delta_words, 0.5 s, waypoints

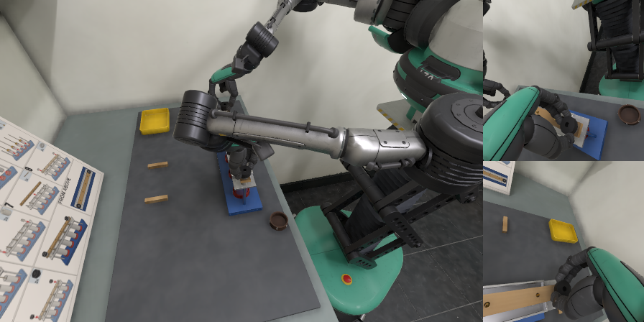R -55 393 629, -1 100 0, -92 -1 40, 19, tips 18 31 124, 24 62 124, 6 67 125, -10 43 56, -22 42 51. L 1 392 361, 0 100 1, -52 0 -85, 21, tips 14 -29 124, 24 -67 125, 6 -64 124, -10 -43 56, -22 -42 51. Base. Camera 551, 0 71 70, 100 0 0

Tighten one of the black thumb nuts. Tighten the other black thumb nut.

R right 2 up 11 away 4 tipaway 0 open 3t500499500i500502500m500501500r500499500l501500500 L right 3 up 12 near 1 tipnear 1 open 4t500501500i500498500m500498500r500501500l501501500 B500500500
